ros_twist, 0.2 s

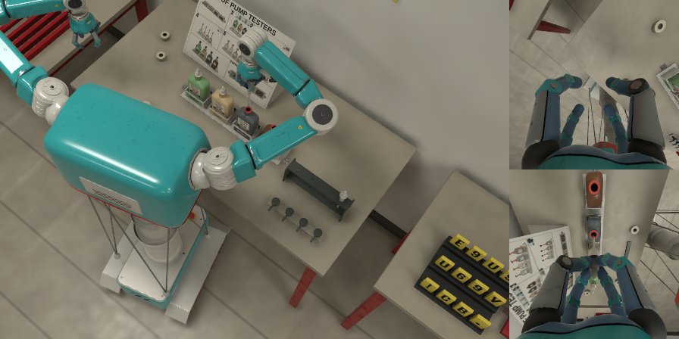R 393 -214 319, 1 1 -100, -51 86 0, 10, tips 0 -12 122, 12 0 123, 0 11 123, -11 0 123. L 350 362 279, -1 1 -100, 97 -24 -1, 50, tips 0 31 123, 32 0 123, 0 -32 123, -31 0 123. Base. Camera -539 -561 1796, 40 13 -91, 39 -92 4

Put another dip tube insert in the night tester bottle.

right_twist: {linear: {x: 0.004, y: 0.002, z: -0.092}, angular: {x: 0.04, y: 0.05, z: 0.01}}
right_gripper: {position: 0.000}
right_thumb: {thumb_x: 0.000, thumb_y: 0.000, thumb_z: 0.000}
right_index: {index_x: 0.000, index_y: 0.000, index_z: 0.000}
right_middle: {middle_x: 0.000, middle_y: 0.000, middle_z: 0.000}
right_ring: {ring_x: 0.000, ring_y: 0.000, ring_z: 0.000}
left_twist: {linear: {x: 0.000, y: 0.000, z: 0.000}, angular: {x: 0.00, y: 0.00, z: 0.00}}
left_gripper: {position: 0.050}
left_thumb: {thumb_x: 0.000, thumb_y: 0.000, thumb_z: 0.000}
left_index: {index_x: 0.000, index_y: 0.000, index_z: 0.000}
left_middle: {middle_x: 0.000, middle_y: 0.000, middle_z: 0.000}
left_ring: {ring_x: 0.000, ring_y: 0.000, ring_z: 0.000}
cmd_vel: {linear: {x: 0.000, y: 0.000}, angular: {z: 0.00}}
